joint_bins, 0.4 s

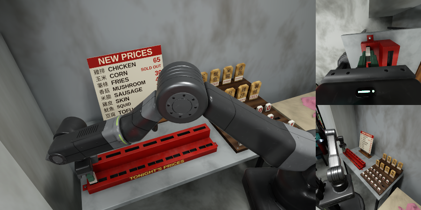R joints -89 65 46 0 68 -21, 131 689 40, 0 0 -100, 93 36 0, 11. Torso joints 490. Base. Camera -294 399 685, 79 5 -61, 3 -100 -5

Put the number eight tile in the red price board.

128 131 128 128 125 128 0 128 128 128 128
